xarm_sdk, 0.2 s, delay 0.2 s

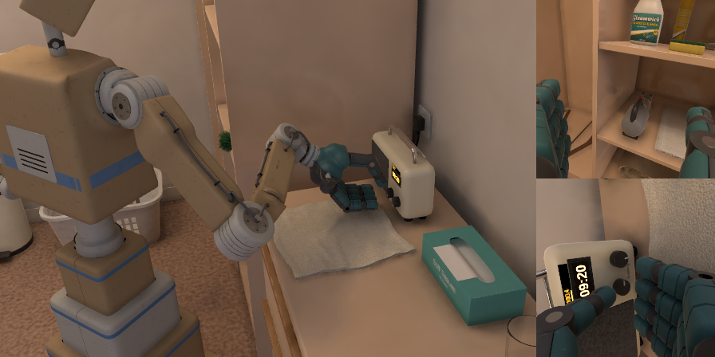R 440 -588 879, 47 -68 -56, -32 46 -83, 24, tips 0 -26 180, 43 23 183, 14 23 183, -14 23 183, -43 23 183. L 552 296 749, 91 -41 -7, -40 -91 12, 156, tips 0 97 180, 43 -93 183, 14 -93 183, -14 -93 183, -43 -93 183. Camera -772 -1176 1665, 70 53 -48, 57 -82 -8
right.set_servo_cartesian([440.0, -587.7, 879.3, -124.3, -0.3, -145.2])
right.set_gripper_position(130)
right.move_thumb(0.0, -26.4, 180.1)
right.move_index(42.7, 23.2, 183.2)
right.move_middle(14.2, 23.2, 183.2)
right.move_ring(-14.2, 23.2, 183.2)
right.move_little(-42.7, 23.2, 183.2)
left.set_servo_cartesian([552.2, 295.6, 749.3, 120.5, -81.7, 35.2])
left.set_gripper_position(850)
left.move_thumb(0.0, 96.6, 180.2)
left.move_index(42.7, -93.4, 183.4)
left.move_middle(14.2, -93.4, 183.4)
left.move_ring(-14.2, -93.4, 183.4)
left.move_little(-42.7, -93.4, 183.4)

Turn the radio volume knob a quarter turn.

right.set_servo_cartesian([428.9, -576.5, 886.3, -124.2, -0.3, -145.2])
right.set_gripper_position(269)
right.move_thumb(0.0, -41.0, 180.1)
right.move_index(42.7, 37.8, 183.2)
right.move_middle(14.2, 37.8, 183.2)
right.move_ring(-14.2, 37.8, 183.2)
right.move_little(-42.7, 37.8, 183.2)
left.set_servo_cartesian([552.1, 295.5, 749.4, 119.9, -81.7, 35.8])
